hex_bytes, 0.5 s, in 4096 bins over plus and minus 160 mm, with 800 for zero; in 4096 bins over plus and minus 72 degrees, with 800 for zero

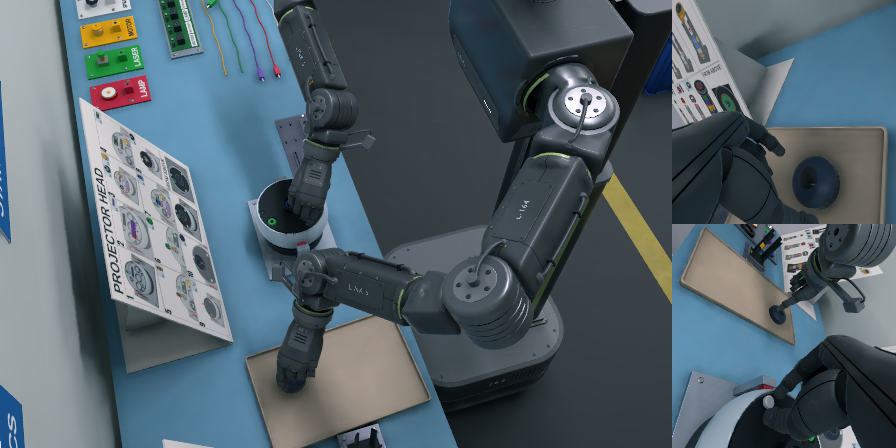R -48 1092 741, -19 98 -3, -19 -6 -98, 5, tips 12 28 105, 13 53 106, 6 37 58, -8 35 51, -18 33 46. L -72 1149 473, 0 100 0, 39 0 92, 41, tips 12 -3 105, 13 -76 105, 5 -37 62, -8 -33 56, -18 -33 50. Base. Camera 1202, 0 83 55, 100 0 0

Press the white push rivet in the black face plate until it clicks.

7F378081A8CF8617DDE008007D68008078017F080180182C8017F78227FA7FF81E8008008008008008007C9800800800800800800800800800800800800800800800800800800
